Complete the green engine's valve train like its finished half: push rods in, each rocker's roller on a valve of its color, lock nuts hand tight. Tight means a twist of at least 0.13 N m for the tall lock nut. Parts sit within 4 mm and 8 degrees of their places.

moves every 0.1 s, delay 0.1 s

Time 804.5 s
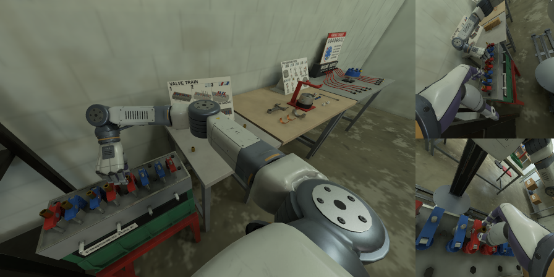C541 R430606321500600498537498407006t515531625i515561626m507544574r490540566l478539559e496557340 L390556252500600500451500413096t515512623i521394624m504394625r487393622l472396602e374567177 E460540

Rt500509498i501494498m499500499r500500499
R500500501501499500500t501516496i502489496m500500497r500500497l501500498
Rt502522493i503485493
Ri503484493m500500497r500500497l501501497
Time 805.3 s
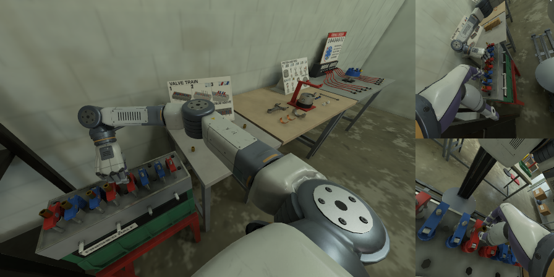C541 R430605322500600500534500406004t515533624i516559625m507544569r490540561l479540555e498556342 L390556252500600500451500413096t515512623i521394624m504394625r487393622l472396602e374567177 E460540

R500500500500546500500m500500497r500501497l500501498 Le500499500
R500500500500551500500
R500500500500553501500t503519494m500500497r500501498l500501498
R500500500500552501500
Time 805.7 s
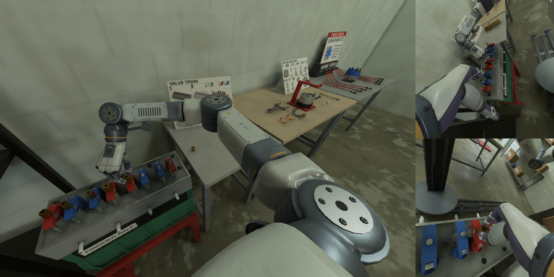C541 R429606322501600500470501405004t514533625i516559625m507544566r490541558l478541553e516555350 L390556252500600500451500413096t515512623i521394624m504394625r487393622l472396602e374567177 E460540

R500500500500551501500m500500497r500501498l500501498e540484510
R500500500500546501500e530471505
R500500499500541501500
R500500499500537501500e510465497
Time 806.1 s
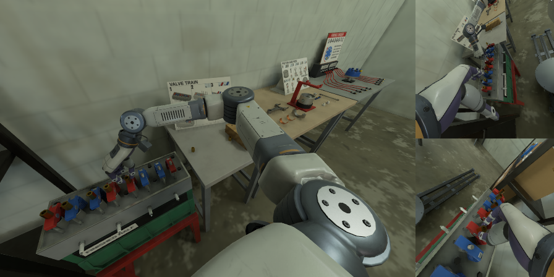C541 R429606322501600501411501454004t514533625i516559625m507544563r490542556l478542551e528545352 L390556252500600500451500413096t515512623i521394624m504394625r487393622l472396602e374567177 E460540

R500500500499535501500
R500500499500534500500e500483497
R500500499500535499500
R500500499500537500500
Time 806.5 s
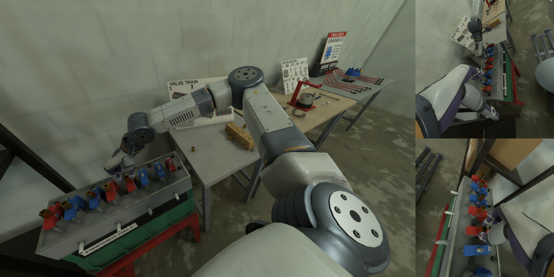C541 R430606322500600500400500496003t513533624i516560625m507544563r490542556l478542551e528536351 L390556252500600500451500413096t515512623i521394624m504394625r487393622l472396602e374567177 E460540

R500500500501541500500t506518494m500501500r499501500
R500500499501545500500
R500500499500549500500
R500500499500552500500e458496486
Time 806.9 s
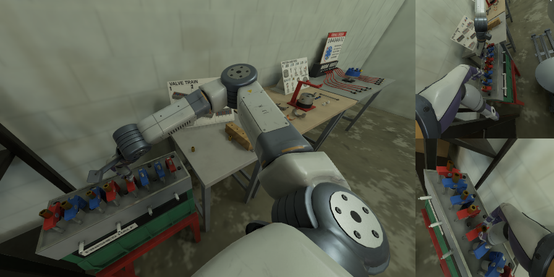C541 R430606322500600499416500554004t514534624i516560625m507545563r490543556l478542551e519535348 L390556252500600500451500413096t515512623i521394624m504394625r487393622l472396602e374567177 E460540

R499500499501553499500
R499500499501553498500
R499500499501553499500e455505478
R499500499500554499500
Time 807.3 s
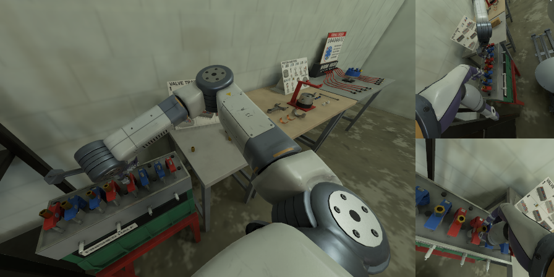C541 R430606322499600499477501597004t515534625i516560625m507545563r490543556l478542551e501536341 L390556252500600500451500413096t515512623i521394624m504394625r487393622l472396602e374567177 E460540

R500500499500554499500e463506477
R500500499500549498500e469496476
R499500499500539498500e476487477
R499499499500527499500t503511497i502489497e484488483
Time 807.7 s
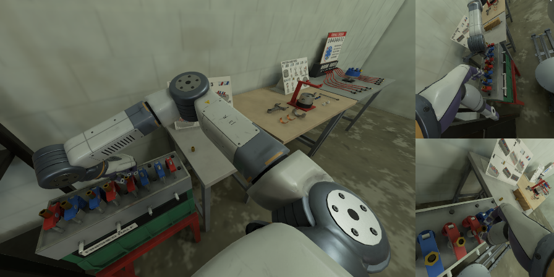C541 R430606322500600500549500587004t515534625i516560625m507545563r490543556l478542551e488534332 L390556252500600500451500413096t515512623i521394624m504394625r487393622l472396602e374567177 E460540

R500499499500513500500t500502500i500498500
R500500500500499499500t500498500i500501500
R500500500500486499500t500496500i500503499
R500500500500473500500t501494499i500505499m500500502r500499501l500499501
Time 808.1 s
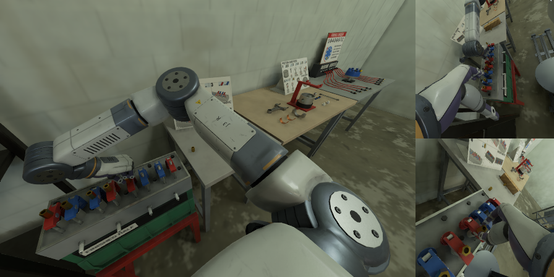C541 R430606322500600500555500583007t514531625i515562626m507545563r490543556l478542551e487533330 L390556252500600500451500413096t515512623i521394624m504394625r487393622l472396602e374567177 E460540

R500500500500460500500i499505500m500501504r500497503e520486511
R500500500500451500500t500498500i499502500m500499505r500498506l500499504
R500499500500448500500m500498507r500499504l501498506e533487518
R501500500499448500500i500499500r500500503
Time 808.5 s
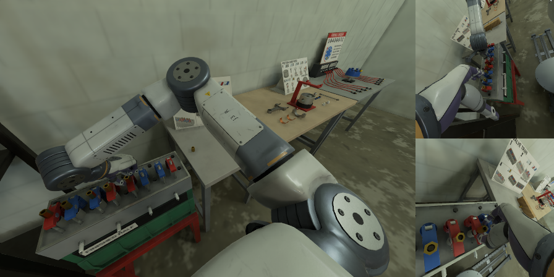C541 R430606322500600500502500600014t515527624i515567625m507545567r490540560l478541554e498527336 L390556252500600500451500413096t515512623i521394624m504394625r487393622l472396602e374567177 E460540

R501500500500448500500m499501503r500500502l500500503e541495521
R500500500500447500500m499500502r500500502l500500502
R500499499499448500500m500500502r500500502e544502519
R500500500499450500500m500500502r500500502
